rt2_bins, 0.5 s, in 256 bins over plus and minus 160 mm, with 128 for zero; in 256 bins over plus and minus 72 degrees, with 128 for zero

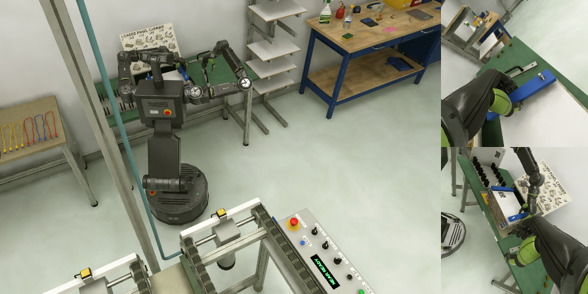R 344 -276 1163, 1 1 -100, 43 90 1, 51, tips 15 14 124, 21 80 126, 4 79 125, -13 80 121, -28 82 109. L 531 -57 1009, 2 -4 -100, -42 91 -4, 25, tips 15 -26 124, 21 -66 126, 4 -66 125, -12 -66 121, -27 -62 110. Base. Camera -1598 -478 2442, 68 5 -73, 5 -100 -1

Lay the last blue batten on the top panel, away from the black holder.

0 128 128 128 128 128 128 120 128 128 128 128 128 128 128 128 128 128 128 128 128 128 128 129 127 109 132 130 128 229 128 126 128 128 129 128 128 129 128 128 128 128 128 128 128 128 128 128
